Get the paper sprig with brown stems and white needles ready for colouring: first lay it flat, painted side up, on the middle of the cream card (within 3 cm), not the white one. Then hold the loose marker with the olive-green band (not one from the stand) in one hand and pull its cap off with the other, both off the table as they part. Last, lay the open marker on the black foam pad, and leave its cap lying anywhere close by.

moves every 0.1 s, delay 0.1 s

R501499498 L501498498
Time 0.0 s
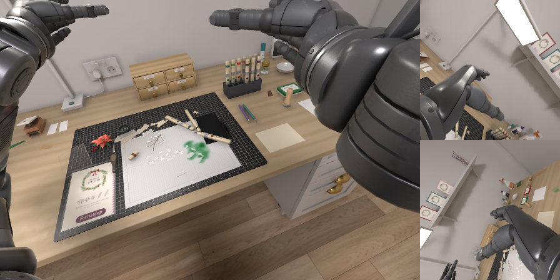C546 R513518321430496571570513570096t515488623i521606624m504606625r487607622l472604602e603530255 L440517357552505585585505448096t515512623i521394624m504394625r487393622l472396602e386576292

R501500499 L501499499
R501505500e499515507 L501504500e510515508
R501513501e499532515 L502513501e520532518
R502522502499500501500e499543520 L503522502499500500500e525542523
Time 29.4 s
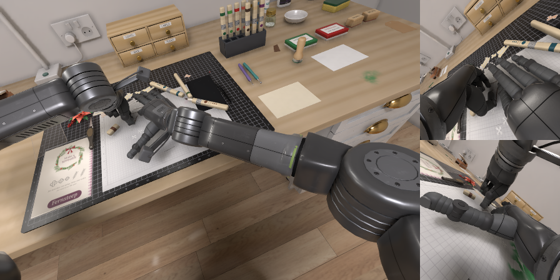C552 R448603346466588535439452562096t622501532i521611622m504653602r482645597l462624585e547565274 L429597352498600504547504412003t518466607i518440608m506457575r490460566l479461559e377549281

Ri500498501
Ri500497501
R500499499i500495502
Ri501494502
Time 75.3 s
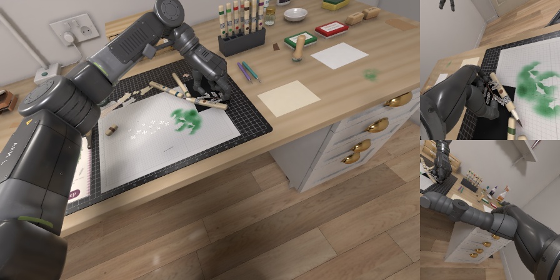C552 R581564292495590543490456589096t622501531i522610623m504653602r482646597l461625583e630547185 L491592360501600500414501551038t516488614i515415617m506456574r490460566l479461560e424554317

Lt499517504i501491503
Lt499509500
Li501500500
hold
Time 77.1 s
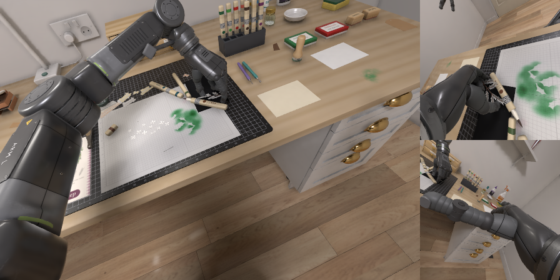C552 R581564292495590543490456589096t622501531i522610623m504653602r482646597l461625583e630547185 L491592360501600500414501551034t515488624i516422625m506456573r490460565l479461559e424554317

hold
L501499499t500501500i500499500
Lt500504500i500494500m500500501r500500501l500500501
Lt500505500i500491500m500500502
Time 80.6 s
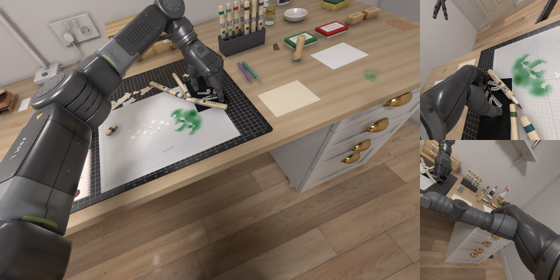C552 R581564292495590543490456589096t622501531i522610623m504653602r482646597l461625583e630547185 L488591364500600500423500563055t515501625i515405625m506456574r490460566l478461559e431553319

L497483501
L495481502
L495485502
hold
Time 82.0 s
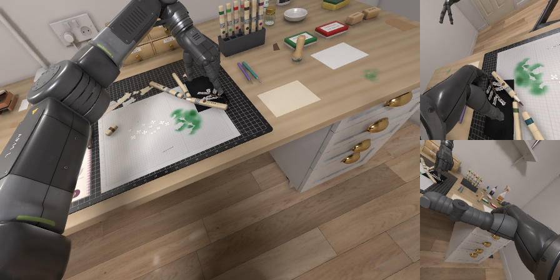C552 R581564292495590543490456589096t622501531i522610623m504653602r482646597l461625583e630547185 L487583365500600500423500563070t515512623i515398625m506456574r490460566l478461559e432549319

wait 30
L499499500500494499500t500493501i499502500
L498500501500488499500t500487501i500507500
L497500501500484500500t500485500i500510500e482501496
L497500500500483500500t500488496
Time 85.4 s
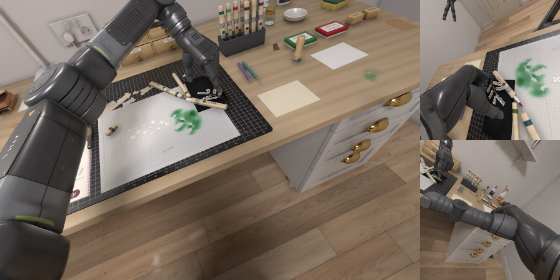C552 R581564292495590543490456589096t622501531i522610623m504653602r482646597l461625583e630547185 L486584365501600500418501557061t515505624i515403626m506456574r490460566l478461559e429550319

L497500500500482500500t500489489i500509490
L497500501500481499500t501488484i500511484
L497500501500481499500t501490487i501510484
L497500501500481500500t501489492i501509490
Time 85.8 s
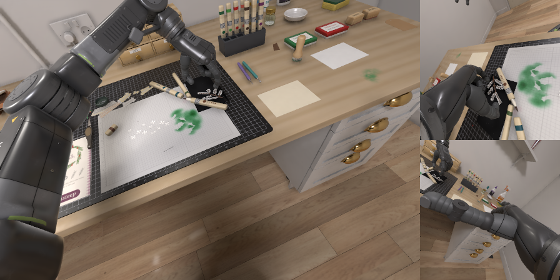C552 R581564292495590544490456589096t622501531i522610623m504653602r482646597l461625583e630547185 L486584366501600500406501534036t516488614i515418617m506456574r490460566l478461559e420551316

L498500501500482500500t501490497i502510497
L498500501501482500500t501488499i501510499e484498493
L497501501501482500500i501511500
L497500501500482500500i500505500
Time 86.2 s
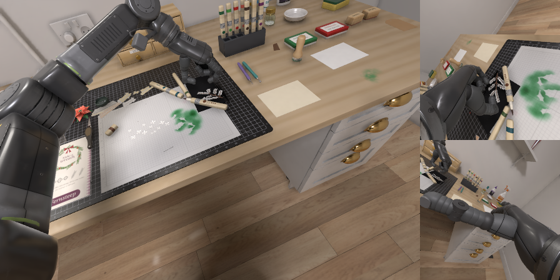C552 R581564292495590543490456589096t622501531i522610623m504653602r482646597l461625583e630547185 L485585367501600500400501508017t517475607i517430608m506456574r490460566l478461559e413551313

L497501501500482499500i500505500
L498500501500481499500t500502499i501502499
L497500501500481500500t500496497i502511496m500500498r500499498l501500499
L497500501500482500500t500499500i500501500m499500500r500500501l501500500
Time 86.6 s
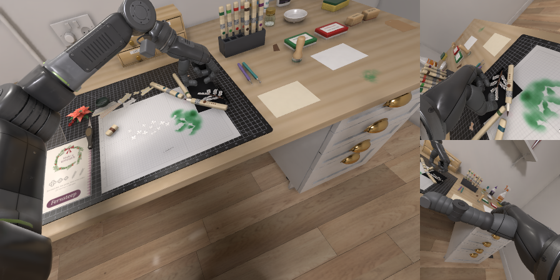C552 R581564292495590543490456589096t622501531i522610623m504653602r482646597l461625583e630547185 L484586368501600500402501481009t517470606i518437608m506456574r490460566l478461559e407551310

L498500501501482500500t500496499i500503499m499500500r499500500
L498500501501481500500t500500501i499496502m500500501r500500501l500500501
L498500501500481500500t500500501e493494496
L497500500500482500500
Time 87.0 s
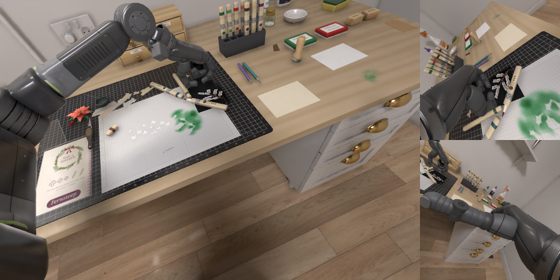C552 R581564292495590543490456589096t622501531i522610623m504653602r482646597l461625583e630547185 L483586369501600501410501456004t517467605i518441606m506457574r490460566l479461559e403551308

L498501500500482500500
L499502500500481500500i500499500
L499504500500481500500
L499505499500482500500
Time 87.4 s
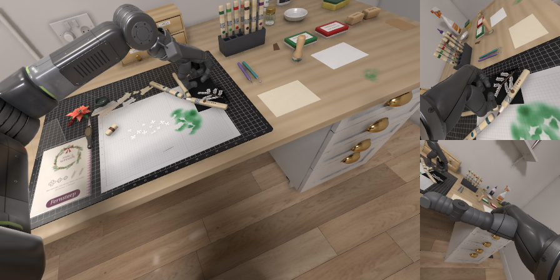C552 R581564292495590543490456589096t622501531i522610623m504653602r482646597l461625583e630547185 L482587369501600501425501434006t517468607i518438608m506456574r490460566l479461560e401549307

L499506499500482500500
L500507499500481500500
L501506499500482500500
L500505499500484500500
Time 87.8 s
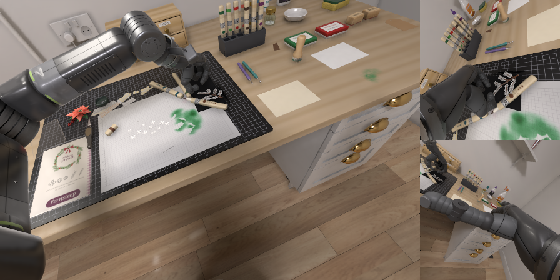C552 R581564292495590543490456589096t622501531i522610623m504653602r482646597l461625583e630547185 L482590369501600501445501416006t517468607i518438608m506456574r490460566l479461560e401549307

L500504499500486500500
L500504499500487500500
L500503499500489500500
L499503499501492500500e504498502
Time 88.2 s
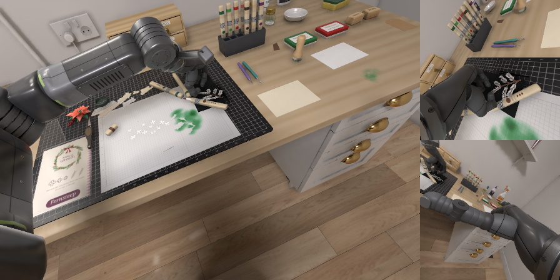C552 R581564292495590543490456589096t622501531i522610623m504653602r482646597l461625583e630547185 L482592369501600501464501407006t517468607i518438608m506456574r490460566l479461560e403550308

L499501500501495500500
hold
L500499499
hold
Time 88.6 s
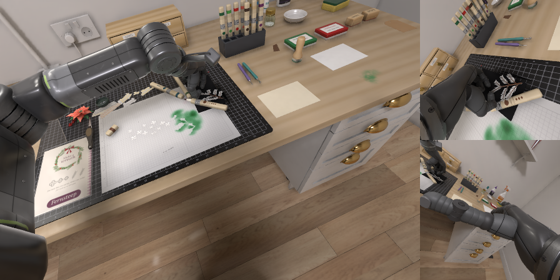C552 R581564292495590544490456589096t622501531i522610623m504653602r482646597l461625583e630547185 L482593369501600502472502404006t517468607i518438608m506456574r490460566l479461560e404549309

hold
hold
hold
L500498499
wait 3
R490502507500498500500
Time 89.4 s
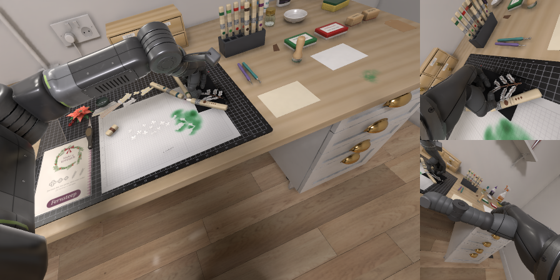C552 R581564292495590543490456589096t622501531i522610623m504653602r482646597l461625583e630547185 L482593369500600502472502404006t517468607i518438608m506456574r490460566l479461560e404549309

R479505515500496500500
R469508523500495500500
R464509526500494500500
R459510529500493500500
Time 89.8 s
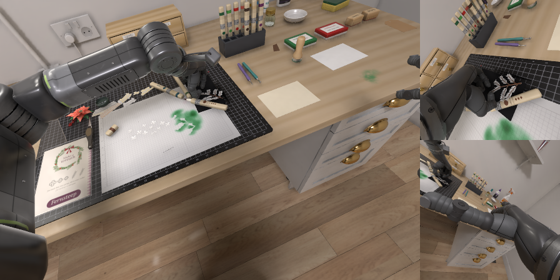C552 R572567299492590543486456589096t622501531i522610623m504653602r482646597l461625583e630548195 L482593369500600502472502404006t517468607i518438608m506456574r490460566l479461560e404549309

R458511530501493500500
R457511531501492500500e488506553
R458511531501492500500e484505551
R458510531500493500500
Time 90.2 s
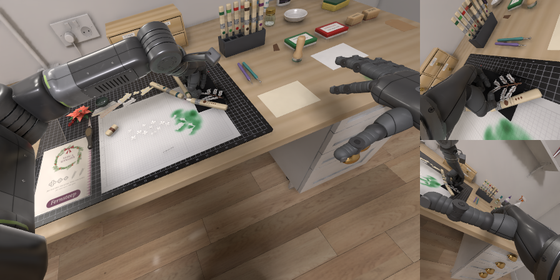C552 R554572312488590542476456587096t622501531i522610623m504653602r482646597l461625583e627551217 L482593369500600502472502404006t517468607i518438608m506456574r490460566l479461560e404549308

R458511531500493500500
R458511531501492500500
R459511531501492500500
R459511530501493500500
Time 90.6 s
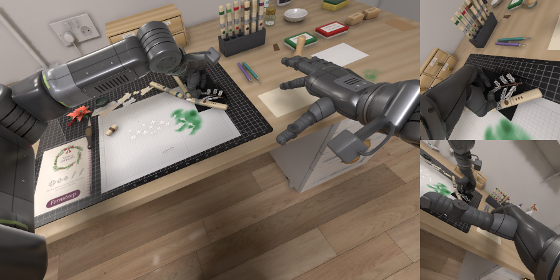C552 R536577325483590540466457584096t622501531i522610623m504653602r482646597l461625583e618553237 L482593369500600502472502404006t517468607i518438608m506456574r490460566l479461560e404549308

R459514530501493500500
R461517528501494501500
R465518526501494501500
R469518523500495500500
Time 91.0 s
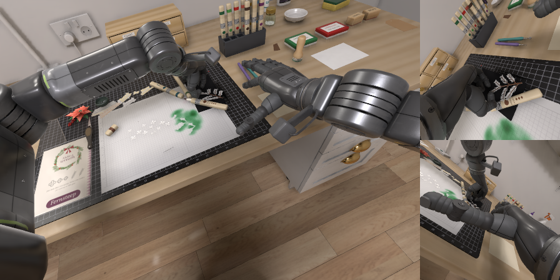C552 R519584337479590538459457580096t622501531i522610623m504653602r482646597l461625583e605557252 L482593369500600502472502404006t517468607i518438608m506456574r490460566l479461560e404549308

R473517520500496500500
R478516516501497500500
R484516512501498501500
R491514507
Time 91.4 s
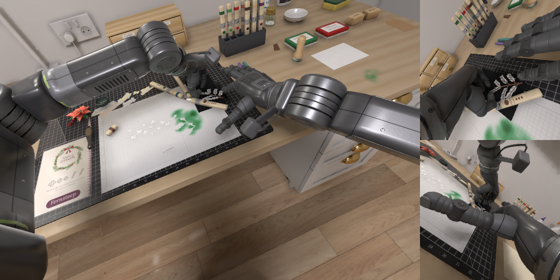C553 R504591342477590537453457577096t622501531i522610623m504653602r482646597l461625583e591560257 L478593365500600502472502404006t517468607i518438608m506456574r490460566l479461560e400549304

R496512504
R498507501
hold
hold
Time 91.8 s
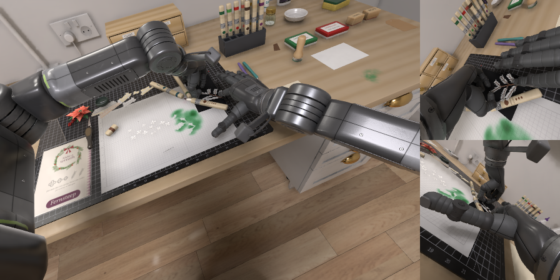C553 R502596344477590537453456577096t622501531i522610623m504653602r482646597l461625583e587564259 L478593365500600502472502404006t517468607i518438608m506456574r490460566l479461560e400549304

hold
hold
hold
R502498498
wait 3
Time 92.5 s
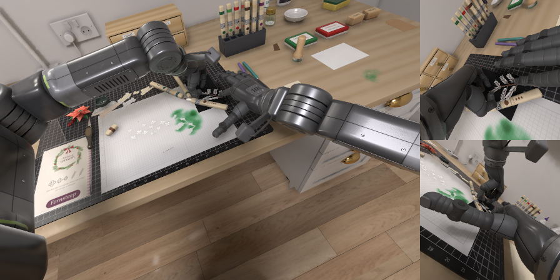C553 R502595344477590537454456577096t622501531i522610623m504653602r482646597l461625583e588564258 L478593365500600502472502404006t517468607i518438608m506456574r490460566l479461560e400549304

R500500499
R501502499
R501502499
R501501499
R500501499
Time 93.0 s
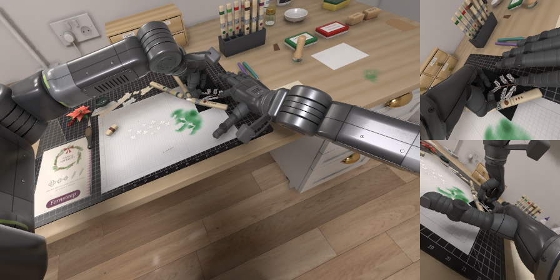C553 R503596344477590537454456577096t622501531i522610623m504653602r482646597l461625583e588564258 L478593365500600502472502404006t517468607i518438608m506456574r490460566l479461560e400549304

hold
R500500498
hold
hold
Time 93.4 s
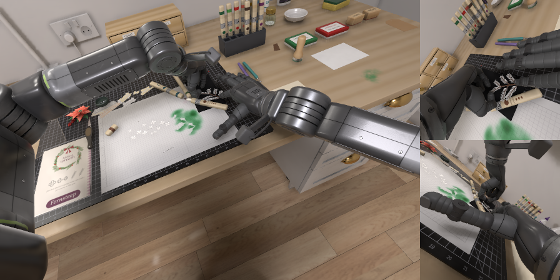C553 R502597344477590537454456577096t622501531i522610623m504653602r482646597l461625583e587565258 L478593365500600502472502404006t517468607i518438608m506456574r490460566l479461560e400549304

R501499499
hold
hold
hold
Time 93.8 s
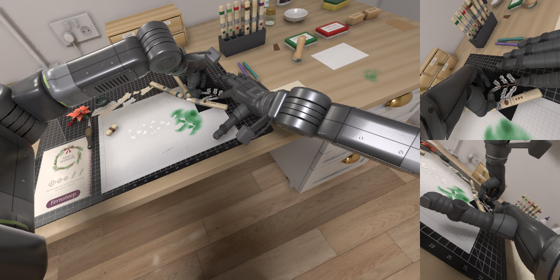C553 R503597344477590537454456577096t622501531i522610623m504653602r482646597l461625583e588565258 L478593365500600502472502404006t517468607i518438608m506456574r490460566l479461560e400549304

R500499499 L500500499496500501500
L501501499493500502500
R500500499 L502501500492500503500
L502501499492500503500
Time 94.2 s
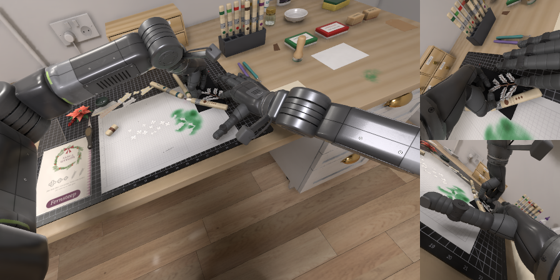C553 R502597344477590537454456577096t622501531i522610623m504653602r482646597l461625583e588565258 L478593365499600497472497404006t517468607i518438608m506456574r490460566l479461560e401549305

L501501499
L500501499498500500500
L500501499
L500500499
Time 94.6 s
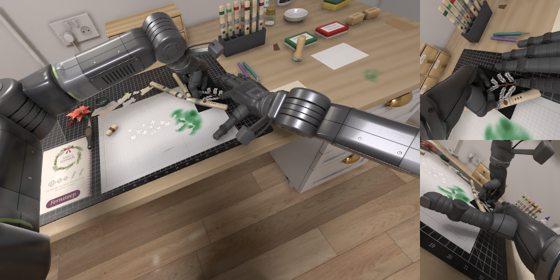C553 R502597344477590537454456577096t622501531i522610623m504653602r482646597l461625583e587565258 L478595365497599489472489405006t517468607i518438608m506456574r490460566l479461560e404548306

hold
hold
L500500499
L501501499
hold
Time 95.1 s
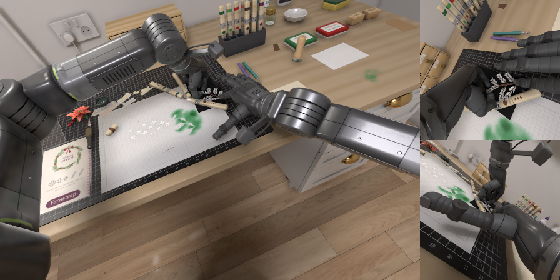C553 R502597344477590537454456577096t622501531i522610623m504653602r482646597l461625583e587565258 L478595365497599489472489405006t517468607i518438608m506456574r490460566l479461560e404549306

hold
hold
Lt500495500i500505500
hold
hold
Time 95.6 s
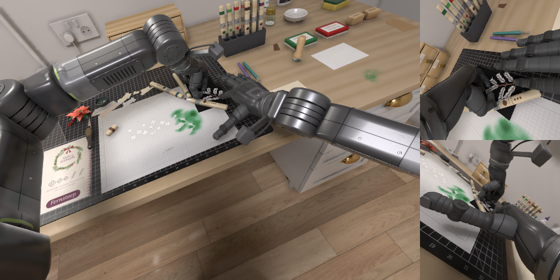C553 R502597344477590537454456577096t622501531i522610623m504653602r482646597l461625583e587565258 L478596365497599489472489405003t517466607i518440608m506457574r490460566l479461560e404549306

Li500505500
Lt500502499i500502499
Lm500500498r500500498l500500498
hold
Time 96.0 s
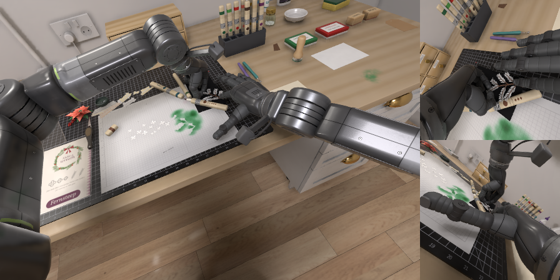C552 R507598347477590537454456577096t622501531i522610622m504653602r482646597l461625583e591565262 L482596368497599489472489405000t517465606i518443608m506457574r490460566l479461560e408549310

Lt500499500i500502500m500500497r500500497l500500498
Li500502500
Ll500500499
hold
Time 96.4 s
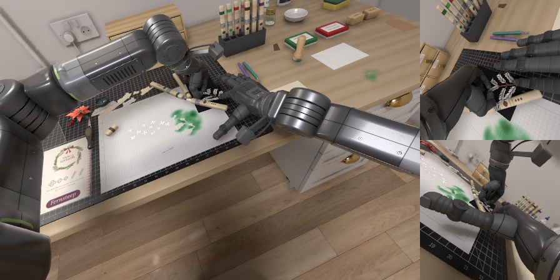C553 R502597344477590537454456577096t622501531i522610622m504653602r482646597l461625583e587565258 L478596365497599489472489405000t517465606i518444608m506457571r490460563l478461557e404549306

R502493498
R505482496
R512472490 L500497499
R520469482500502500500 L500494499
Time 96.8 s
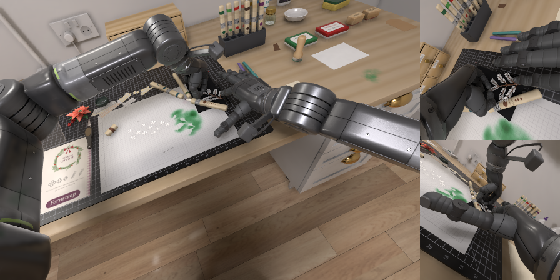C553 R504593343477590537454456577096t622501531i522610622m504653602r482646597l461625583e589563258 L478596365497599489472489405000t517465606i518444608m506457571r490460563l478461557e404549306

R529472476500504500500 L500492499501501500500
R534477471500505500500 L501490499501502500500
R537480468500506500500 L508488499501503500500
R538481467500506500500 L520486498502505499500
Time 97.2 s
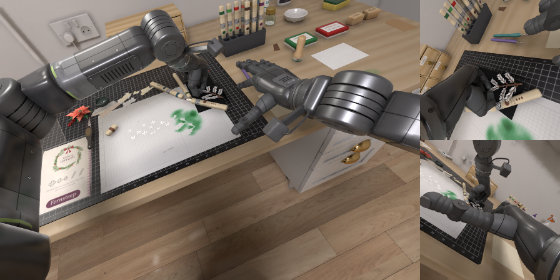C552 R520583337479590539458456580096t622501531i522610622m504653602r482646597l461625583e603558254 L483593369497599490470489405000t517465606i519444608m506457571r490460563l478461557e408549310

R538481467500506500500e530487468 L533488497503507498500e519495509
R538481467499506500500 L542492496503508498500e527495512
R538483468499507500500 L546494496503508499500
R540484469500507500500 L547495495504508498500
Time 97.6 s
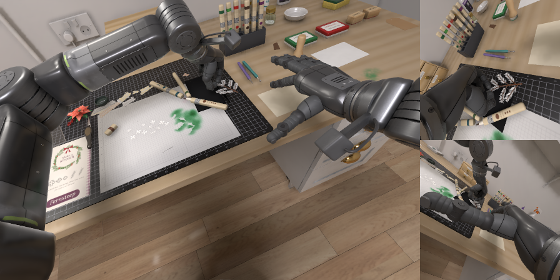C553 R532575320482590541466456583096t622501531i522610622m504653602r482646597l461625583e612552237 L492589364498600494461493408000t517465606i519444608m506457571r490460563l478461557e410546310

R541488469500507499500 L547497494504508498500
R541488469499507499500 L547499494503507498500
R541489469499508500500 L548501493502506498500e537500508
R541489469500508500500 L546504492502505499500
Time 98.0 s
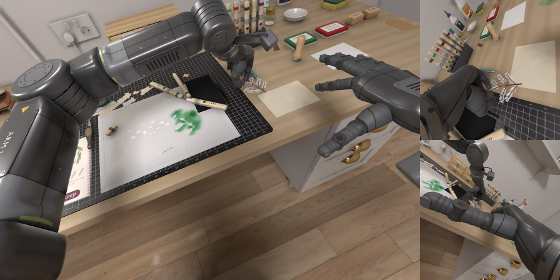C552 R553571311487590542475456586096t622501531i522610622m504653602r482646597l461625583e625550222 L516589366500600498451498413000t517465606i519444608m506457571r490460563l478461557e428547318

R540489470500507500500 L542504492503504499500
R538490472499507500500 L539506493502504499500
R533490475499506500500 L531509494501503499500
R529491478500505500500 L522513495501502499500
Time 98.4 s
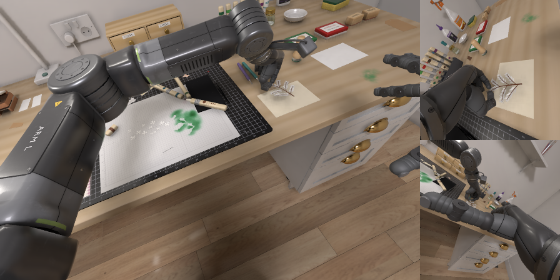C552 R570567300491590543484456588096t622501531i522610622m504653602r482646597l461625583e630548202 L534591364501600500446501416000t517465606i519444608m506457571r490460563l478461557e442548320

R525492481500505499500 L513514497
R521493484500504499500 L507512499
R514495489500503500500 L503508499
L500504499
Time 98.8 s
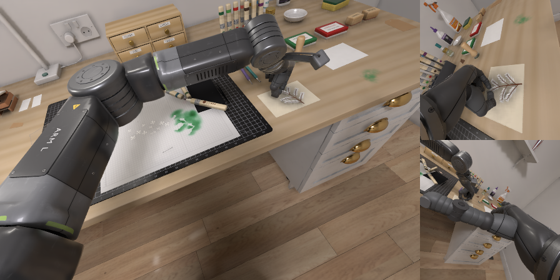C552 R580564292495590544490456589096t622501531i522610622m504653602r482646597l461625583e630548187 L539597363501600501445502417000t517465606i519444608m506457571r490460563l478461557e448551320

R500499499
hold
hold
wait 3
R497499500
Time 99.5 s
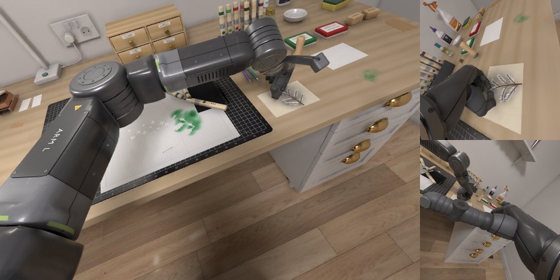C552 R581564292495590544491456589096t622501531i522610622m504653602r482646597l461625583e630548185 L539598363502600501445502417000t517465606i519444608m506457571r490460563l478461557e448552320

L498499500
hold
L499499500
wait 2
Lt501500500i500500499
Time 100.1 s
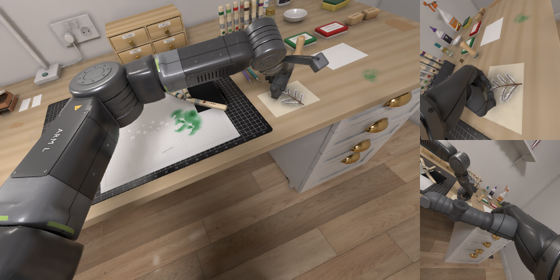C552 R581564292495590544491456589096t622501531i522610622m504653602r482646597l461625583e630548185 L539598363502600501445502417000t517465606i519444608m506457571r490460563l478461557e448552320

Lt500503500i499495500m500500502r500500502l501500502
Lt500505502i499492500
Lt500505501i499492500m500500502l500500502
Lt500503500m500500502r500500502
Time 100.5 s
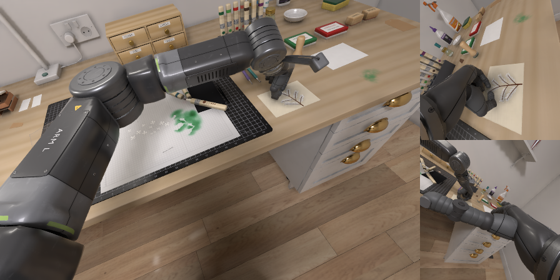C552 R581564292495590544491456589096t622501531i522610622m504653602r482646597l461625583e630548185 L539598363502600501445502417004t518467607i518440608m506457572r490460564l479461558e448552320

Ll500500501
hold
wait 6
L499497499e501496500
L499494499
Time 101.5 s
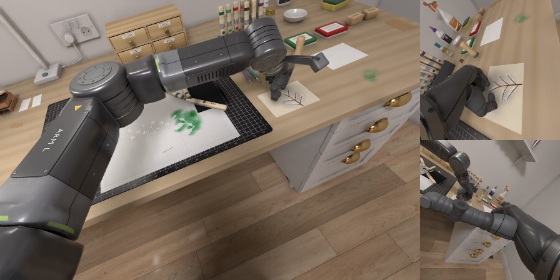C552 R581564292495590544491456589096t622501531i522610622m504653602r482646597l461625583e630548185 L539598363502600501445502417010t517470606i518435608m506457574r490460566l479461560e448552320

L499490500
L499485500
L499479500
L496473499
